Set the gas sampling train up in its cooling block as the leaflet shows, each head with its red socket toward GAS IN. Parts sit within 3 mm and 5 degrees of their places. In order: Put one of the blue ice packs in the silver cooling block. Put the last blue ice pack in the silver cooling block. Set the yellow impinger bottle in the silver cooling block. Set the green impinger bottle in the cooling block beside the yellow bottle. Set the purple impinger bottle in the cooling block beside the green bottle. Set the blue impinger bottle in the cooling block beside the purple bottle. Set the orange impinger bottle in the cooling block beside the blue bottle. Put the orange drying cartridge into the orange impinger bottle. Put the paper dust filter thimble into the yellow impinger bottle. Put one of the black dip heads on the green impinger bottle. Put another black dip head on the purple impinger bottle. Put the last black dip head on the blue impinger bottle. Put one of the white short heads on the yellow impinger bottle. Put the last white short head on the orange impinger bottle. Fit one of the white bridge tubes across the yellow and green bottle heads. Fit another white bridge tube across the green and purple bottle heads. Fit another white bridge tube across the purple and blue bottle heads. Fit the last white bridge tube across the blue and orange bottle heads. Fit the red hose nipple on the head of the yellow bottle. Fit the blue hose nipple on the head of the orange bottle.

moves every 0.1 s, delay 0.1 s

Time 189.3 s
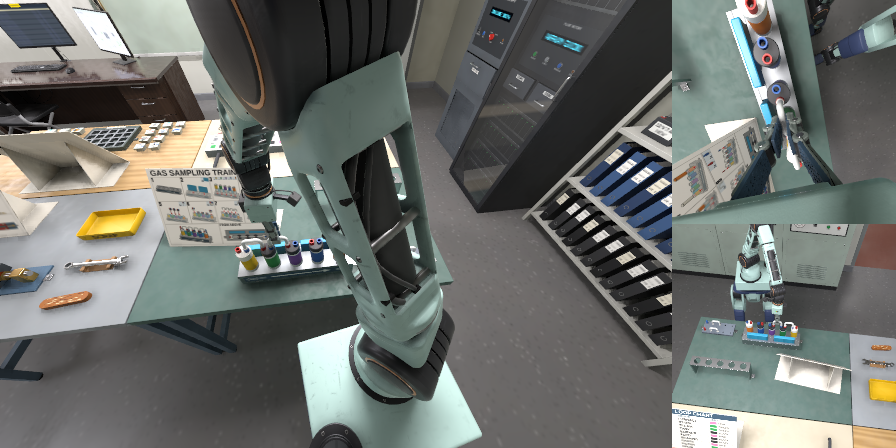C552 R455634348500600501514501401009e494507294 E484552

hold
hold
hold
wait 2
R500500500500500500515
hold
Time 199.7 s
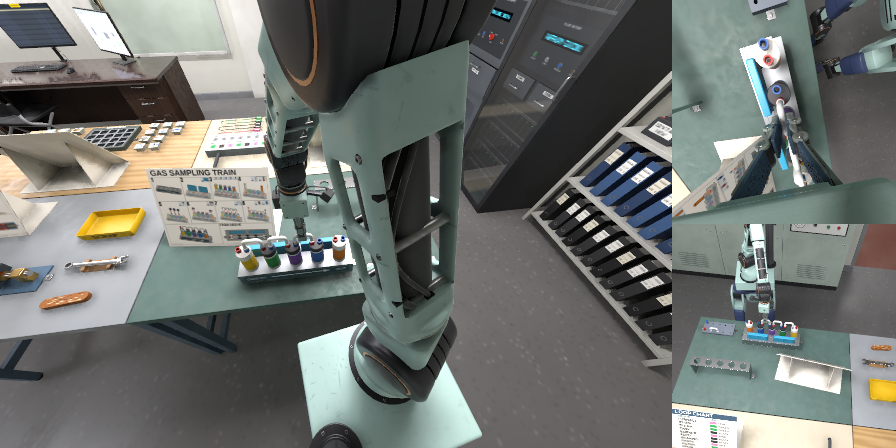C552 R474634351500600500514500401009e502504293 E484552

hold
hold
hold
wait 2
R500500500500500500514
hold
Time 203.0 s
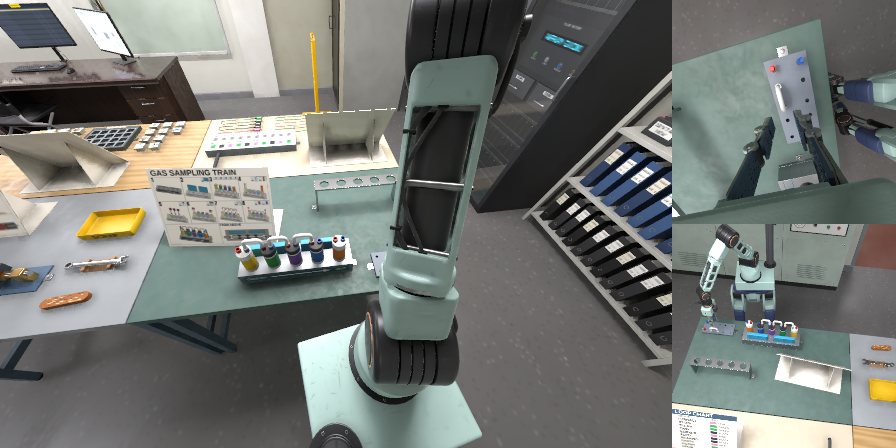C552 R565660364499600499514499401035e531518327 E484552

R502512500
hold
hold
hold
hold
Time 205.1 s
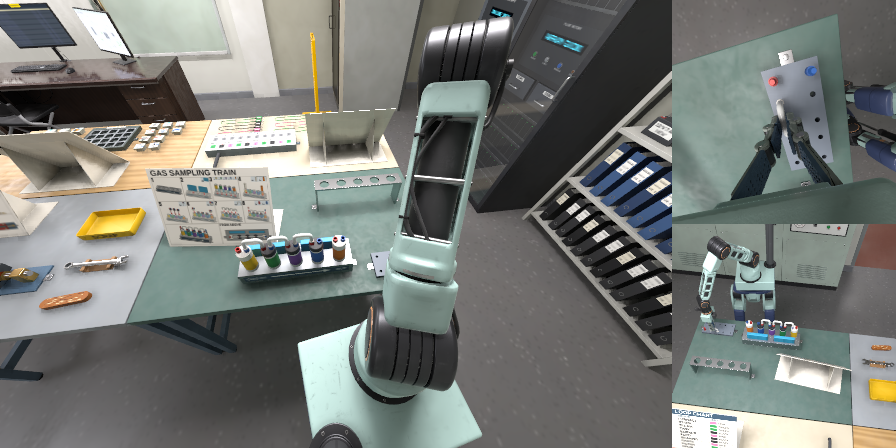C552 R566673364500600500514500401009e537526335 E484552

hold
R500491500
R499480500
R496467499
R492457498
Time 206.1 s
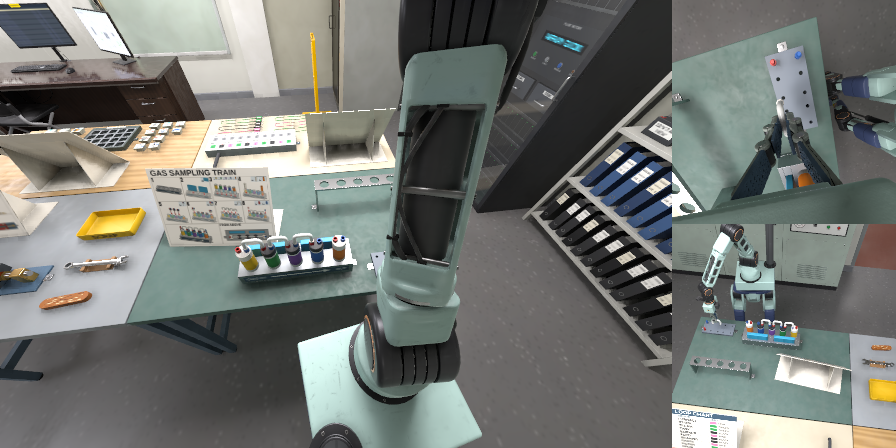C552 R552643362501600501514501401009e521507309 E484552

R454471494
R452473494
R451476493
R450480493499501501500
R449483493
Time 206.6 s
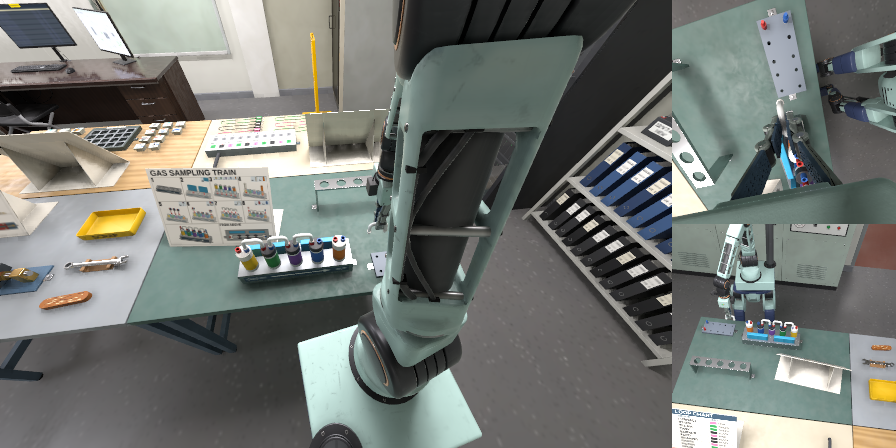C552 R523628358501600500514500401009e518501291 E484552

R447486493
R447489492
R450495493
R457502494
R471511496
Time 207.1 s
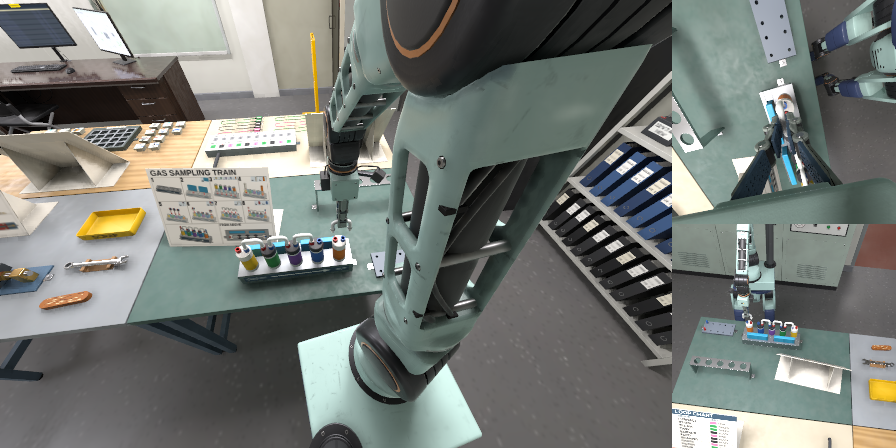C552 R498623354501600500513500401009e515500287 E484552

R486516498
R496512500
R500504500
hold
hold
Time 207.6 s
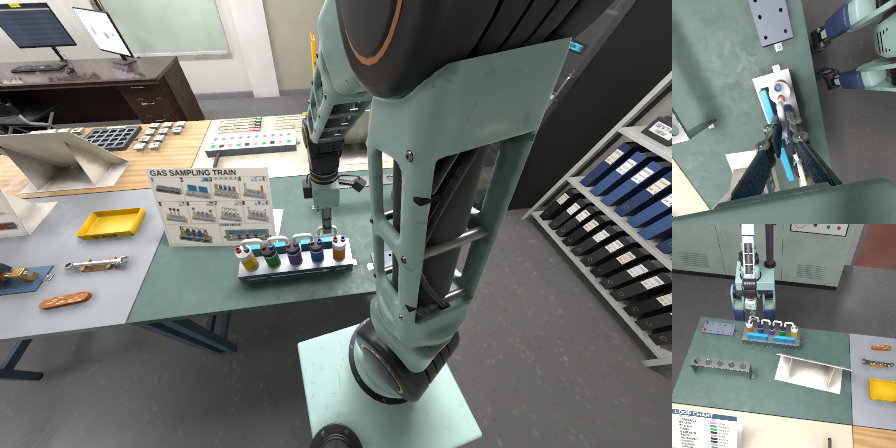C552 R492628354500600500513500401009e512501290 E484552

hold
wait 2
R500501500
R500504500
R500506499
R500506499
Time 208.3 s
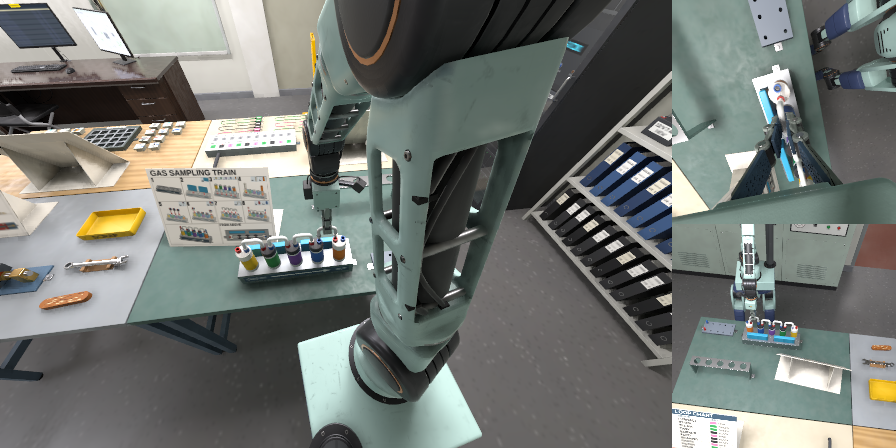C552 R492630353500600500513500401009e511502290 E484552

R500505500
R500505500
R500506500
R500506500
R501505500
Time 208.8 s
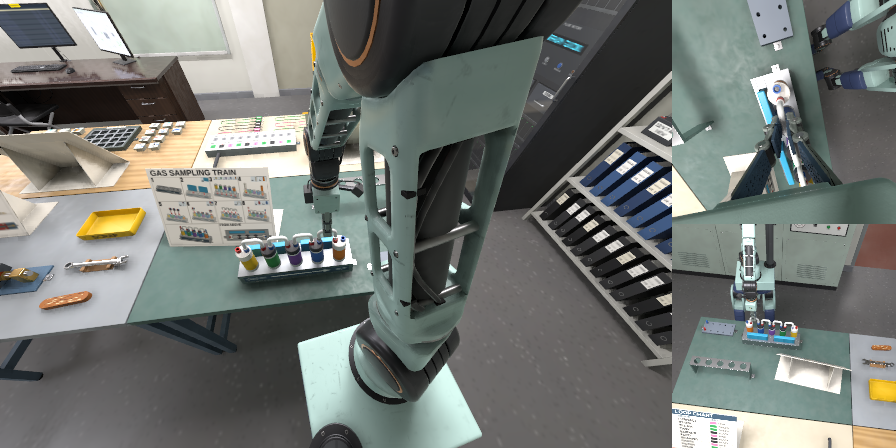C552 R492633353500600500513500401009e510502292 E484552

R501505500
R500506500
R500506500
R500500500
hold
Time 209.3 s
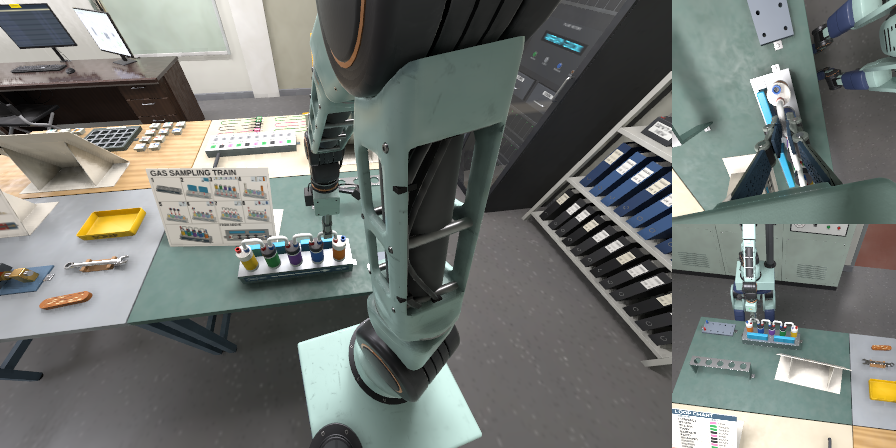C552 R492634353500600500513500401009e509503293 E484552

hold
hold
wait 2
R500500500500500500515
hold
hold
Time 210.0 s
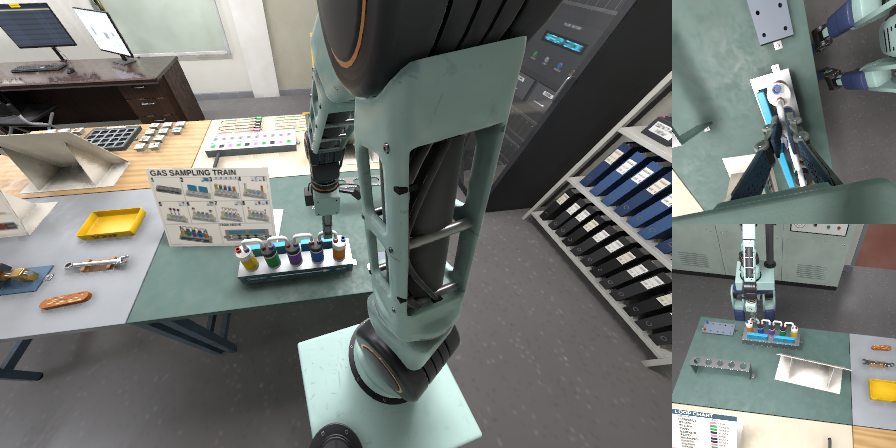C552 R492634353500600500513500401019e509503293 E484552

hold
hold
hold
R500490500
R501480500500500500513
R506474500
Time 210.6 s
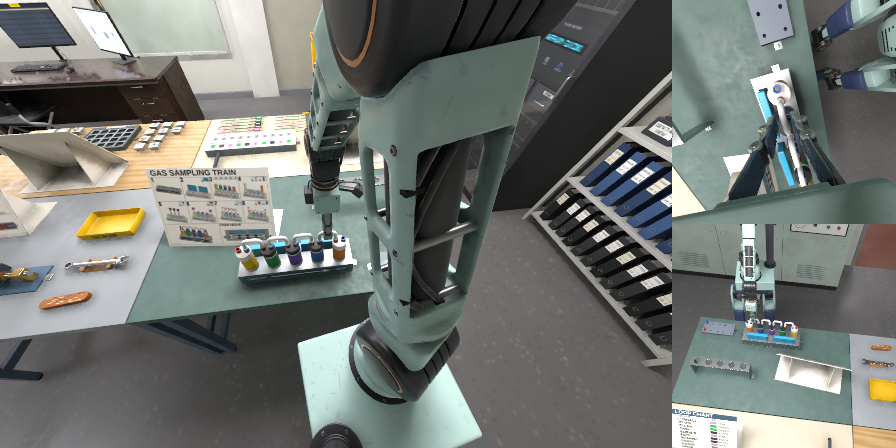C552 R493628353500600500514500401030e511502291 E484552

R514476502
R528492504
R541509505
R547518506
R549519507
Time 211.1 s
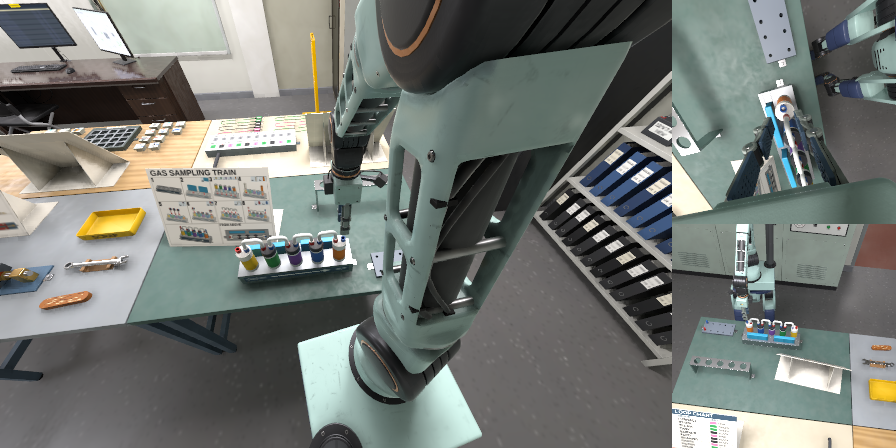C552 R509628356499600499514500401037e516501290 E484552

R549519507
R549520507
R549520507
R549519506501501499500
R549519506
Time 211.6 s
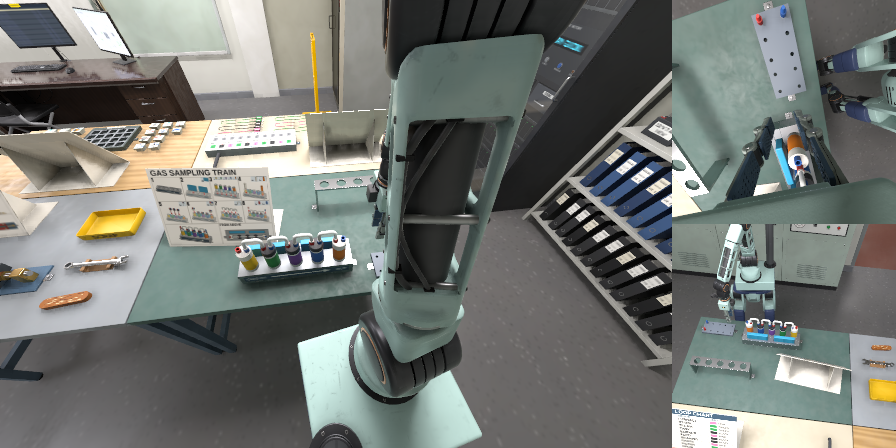C552 R537639359499600499513499401037e518505303 E484552

R549519507
R549519507
R549519507
R548519506
R548520506
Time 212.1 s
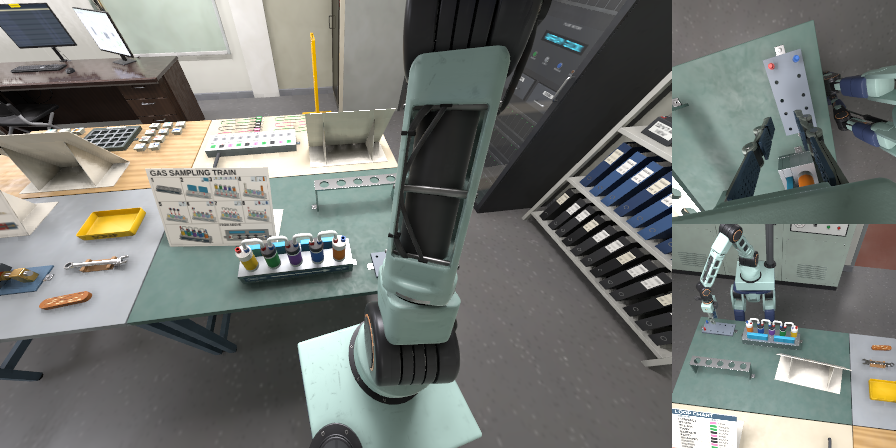C552 R566651363500600499513499401037e528513320 E484552

R546525506
R539529505
R524527503
R510522502
R502512501
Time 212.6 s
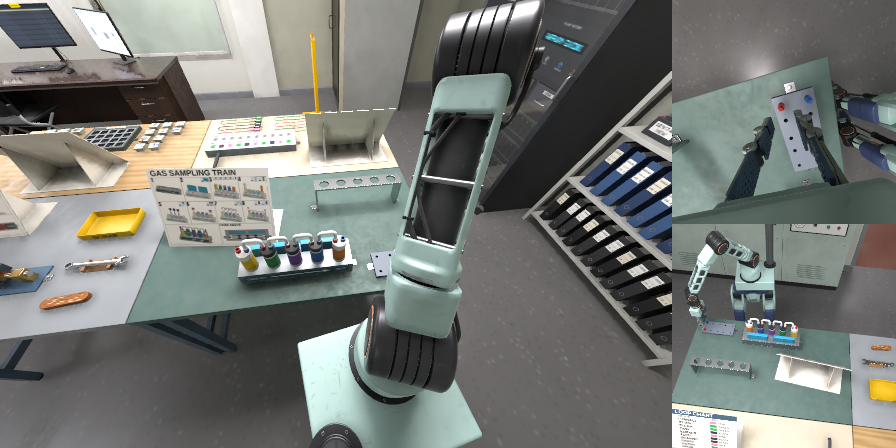C552 R581663365500600499513499401037e541523331 E484552

hold
R500500499
hold
hold
hold
R502508502
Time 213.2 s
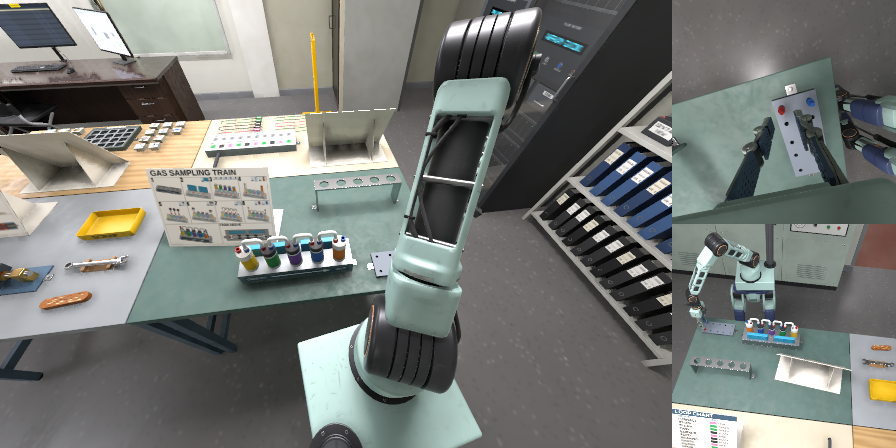C552 R581664365500600500513500401037e541524332 E484552

R504516503
R504522502500501500500
R501524501
R500521500
R500515500
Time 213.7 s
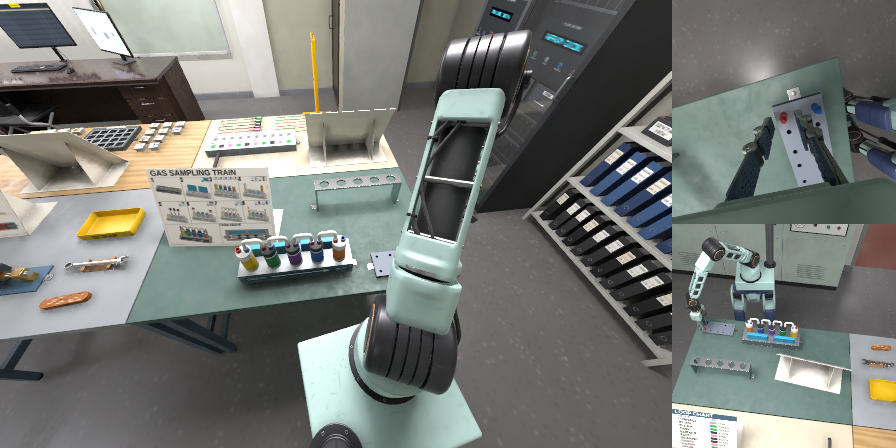C552 R582674366500600500512500401037e546531337 E484552

R501508500
R500502500
hold
R500500500500500500463
R500500500
hold
